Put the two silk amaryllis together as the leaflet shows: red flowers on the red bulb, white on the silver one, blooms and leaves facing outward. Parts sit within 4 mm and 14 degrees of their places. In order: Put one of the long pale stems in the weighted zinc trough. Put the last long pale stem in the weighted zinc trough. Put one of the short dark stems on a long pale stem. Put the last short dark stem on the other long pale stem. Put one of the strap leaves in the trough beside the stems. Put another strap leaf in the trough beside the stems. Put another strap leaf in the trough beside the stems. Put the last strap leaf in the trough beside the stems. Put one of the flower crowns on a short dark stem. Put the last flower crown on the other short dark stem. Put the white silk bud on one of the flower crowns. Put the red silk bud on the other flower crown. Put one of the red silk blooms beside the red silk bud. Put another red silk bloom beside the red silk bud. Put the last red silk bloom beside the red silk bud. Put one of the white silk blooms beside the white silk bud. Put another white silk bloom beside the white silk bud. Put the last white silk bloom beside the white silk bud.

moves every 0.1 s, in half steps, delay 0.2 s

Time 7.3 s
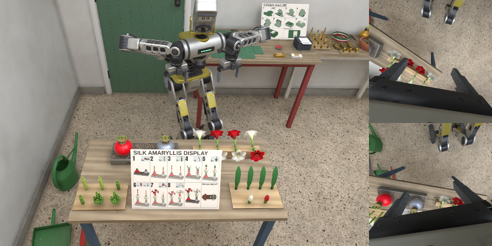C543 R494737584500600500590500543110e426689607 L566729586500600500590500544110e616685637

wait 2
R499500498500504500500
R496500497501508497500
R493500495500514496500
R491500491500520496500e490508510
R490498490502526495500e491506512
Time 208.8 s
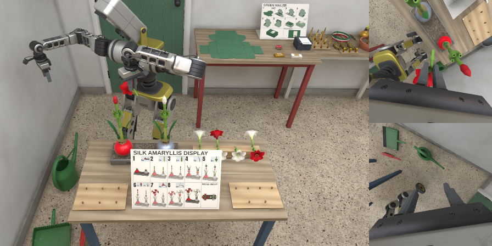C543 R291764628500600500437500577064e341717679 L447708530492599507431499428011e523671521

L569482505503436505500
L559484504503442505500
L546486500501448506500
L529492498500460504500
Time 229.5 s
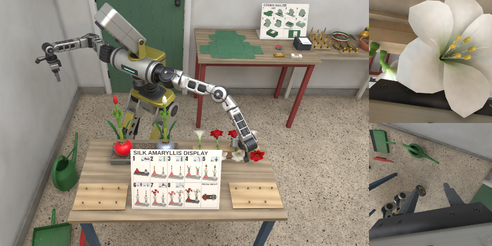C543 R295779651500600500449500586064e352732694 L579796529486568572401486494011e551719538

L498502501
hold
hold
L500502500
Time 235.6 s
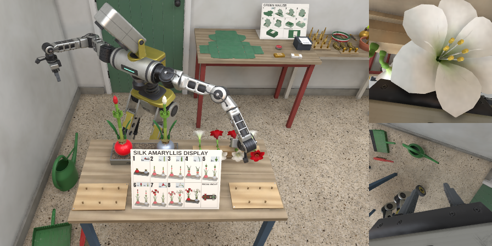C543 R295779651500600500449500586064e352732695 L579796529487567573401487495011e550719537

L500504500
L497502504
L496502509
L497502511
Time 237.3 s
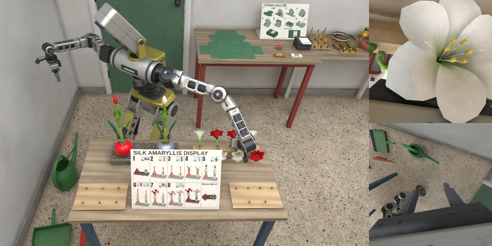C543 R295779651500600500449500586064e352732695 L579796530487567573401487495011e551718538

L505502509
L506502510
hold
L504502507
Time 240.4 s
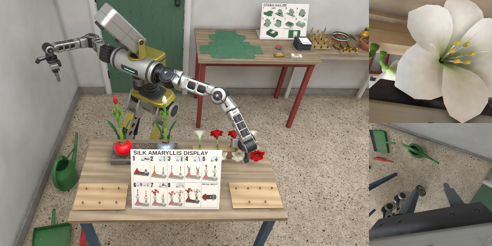C543 R295779651500600500449500586064e352732695 L579796529486567573401486494011e550719537

hold
L500500500
hold
hold
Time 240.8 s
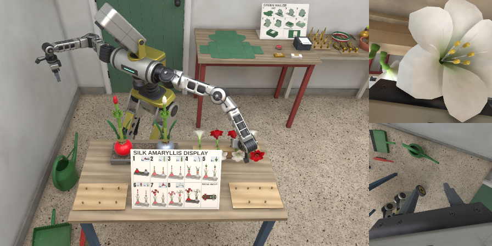C543 R295779651500600500449500586064e352732695 L579796529486567573401486494028e550719536

L502496495
L504488486
L506476474
L507468464
L504464461497500499500
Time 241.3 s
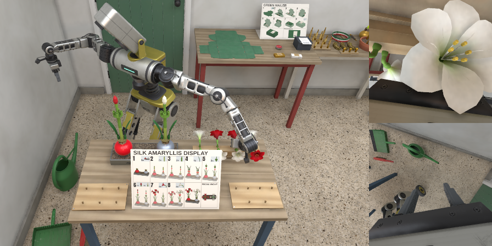C543 R295779651500600500449500586064e352732695 L580793526486567573401486494028e549720535

L501464465493500499500
L494462476485502497500
L486462483475504496503
L483468491472504495500
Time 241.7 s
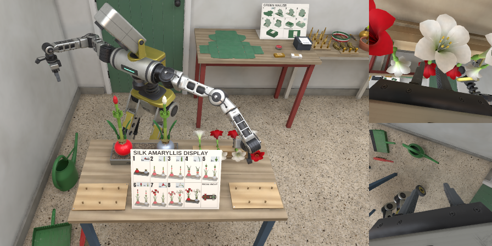C543 R295779651500600500449500586064e352732695 L580785519487571569401487495028e550718536

L486478496477502497500
L491488496486502499500
hold
hold
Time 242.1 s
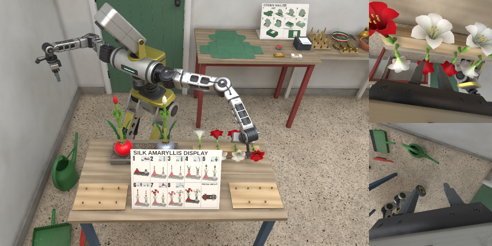C543 R295779651500600500449500586064e352732695 L577780517491582556401490500031e555712549

hold
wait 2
R500498500 L500498500
R500488500e500488500 L500490500e499490498
R500474500e500474500 L501474502e499474498
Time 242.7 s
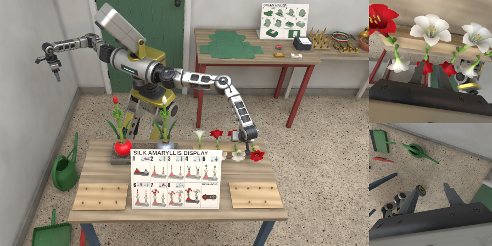C543 R295779651500600500449500586064e352732695 L577780517491582556401489500031e555712550

R500462500e500466500 L501460502e500464500
R500456500e499464498 L500456500e501464502
R500452500e499460498 L500454500e500460500
R500460500e500458500 L500460500e499460498
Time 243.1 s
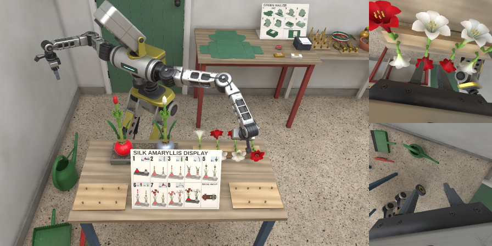C543 R295773651500600500449500586064e352726694 L577774518491582556401489500031e555706550

R500466500e500462500 L500466500e499464498
R500466500e500464500 L500464500e502466499
R500462500e500462500 L500460500e502462499
R500462500e500460500 L500462500e499460498
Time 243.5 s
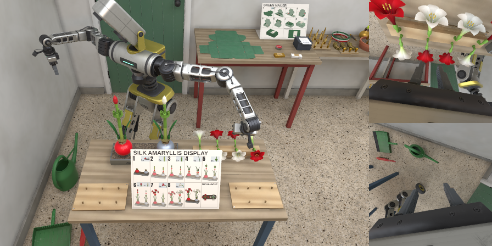C543 R295763651500600500449500586064e352718694 L577764517491582556401489500031e555698550

R500462500e500462500 L500464500e499464498
R500464500e500466500 L500466500e499466498
R500470500e500470500 L500470500e502468499
R500468500e500466500 L500466500e502466499
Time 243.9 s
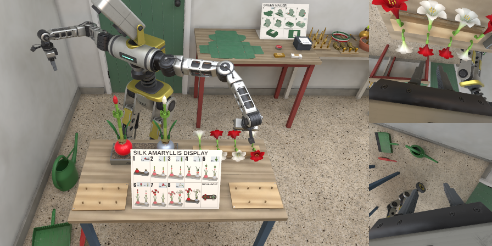C543 R295756651500600500449500586064e352710695 L577757517491582556401489500031e555689550

R500470500e502462499 L500468500e501464497
R500478500e503468501 L500478500e500470496
hold
hold
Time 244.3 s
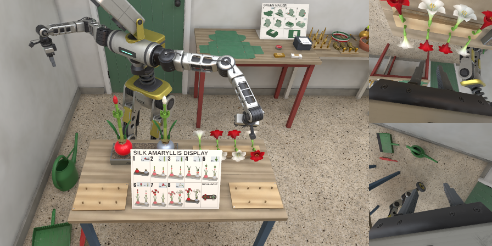C543 R295749651500600500449500586064e352702694 L578750518491582556401489500031e555682550

L500500500
hold
hold
B500500503
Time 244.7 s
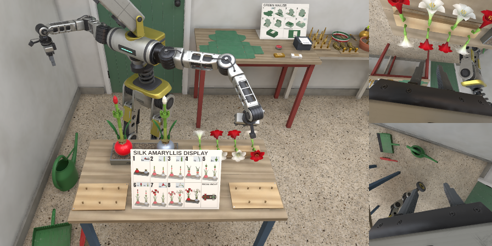C543 R295749651500600500449500586064e353702694 L577750517491582556401489500031e555682549

B500500516
B500500533
R499500498 L502500503500498500500 B500500546
B500500548
B500500538
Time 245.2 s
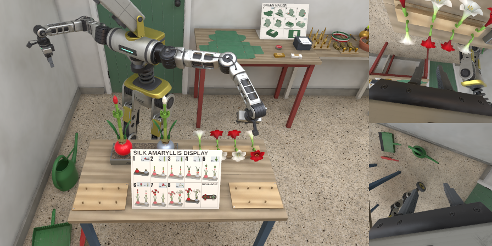C543 R293749638500600500442500582064e346702687 L585750529486582555401489491031e560682559

B500500520
L499500498
R501500502 L498500497
hold
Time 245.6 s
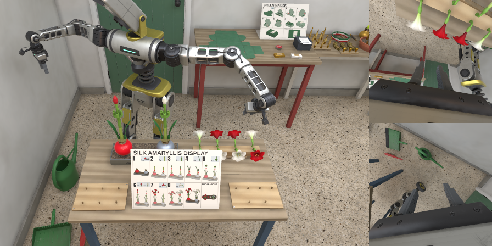C543 R291749627500600500436500577064e341702679 L591750540482582554402489484031e564682568

hold
hold
L502484495
L504470486e495486491
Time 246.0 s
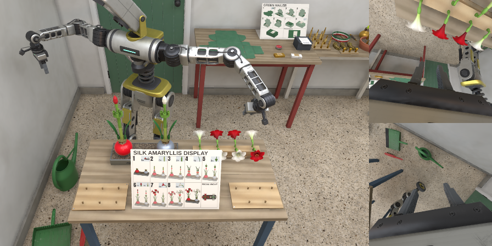C543 R291749628500600500437500577064e341702679 L590750539482582554402489484031e564682567

L509474470497500499500e492484470
L514492451496500497500
L513528433496500497500
L509566426494500497500
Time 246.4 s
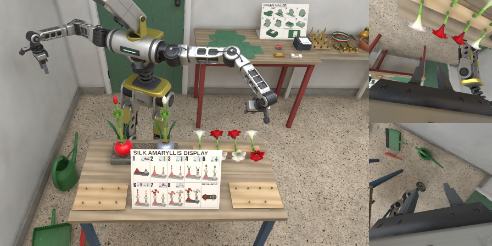C543 R291749628500600500437500577064e341702679 L592745535483583553402490484031e562681561

L495598438488502495500
L486612458483504494500
L477600483475504491500
L473580501466506489500
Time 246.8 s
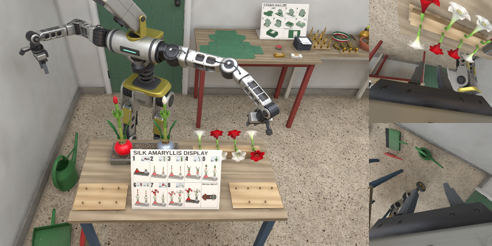C543 R291749628500600500437500577064e341702679 L592764520486587546401491486031e558690548

L471568514462506489500
L466560526456506490500
L461552538450508489500
L463536541454508491500
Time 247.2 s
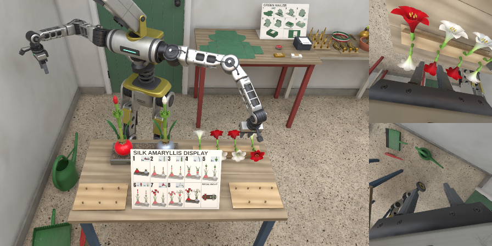C543 R291749628500600500437500577064e341702679 L586780522495597522400496492031e562681560

L471522530463506495500
L484512516476504498500
hold
L498500501497500499500
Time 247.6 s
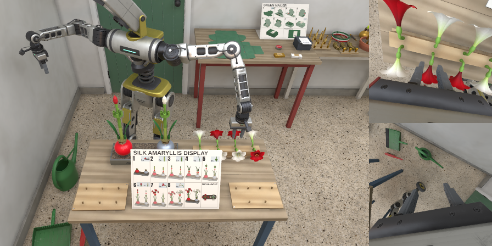C543 R291749628500600500437500577064e341702679 L580785529500600497400500497031e563673573

hold
hold
hold
L502512499498502501500
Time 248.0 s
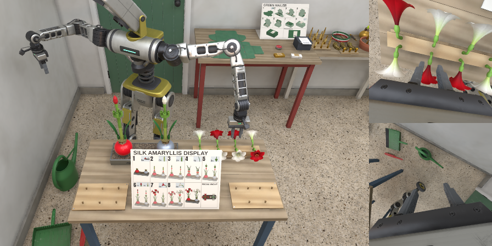C543 R291749628500600500437500577064e341702679 L579786529501600494400500497031e563673573

L503526498
L501536497501504502500
L501538497
L501532497500502500500
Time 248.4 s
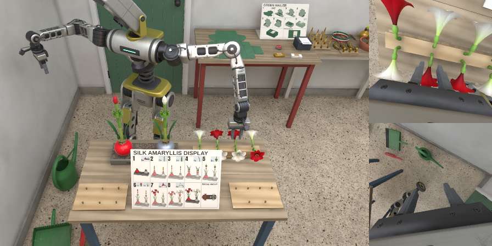C543 R291749628500600500437500577064e341702679 L580790529500600494400500499031e563676571

L500524500
L499518498
L500514500e497504483
hold
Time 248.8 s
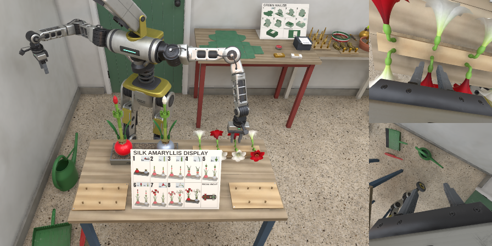C543 R291749628500600500437500577064e341702679 L579796529499600494400499500031e563680567

hold
hold
L500500500500500500468
hold
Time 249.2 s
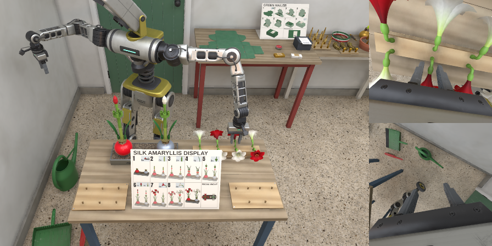C543 R291749628500600500436500577064e341702679 L580797529500600494400500500031e563680566

hold
hold
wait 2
L498486501
L498472501
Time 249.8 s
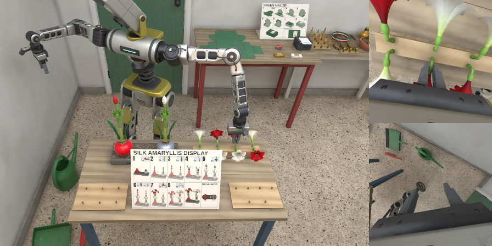C543 R291749628500600500437500577064e341702679 L580796529500600494400500500011e563680566

L496462500500506500500
L489460497500516500500
L468452484501534502500
L445446467501548502500
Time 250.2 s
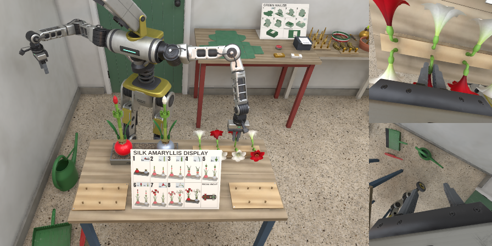C543 R291749628500600500437500577064e341702679 L579790529500600494400500505011e563675569

L422442454500556500500
L406440450502560499500
L397440447502562499500
L396442448500562500500
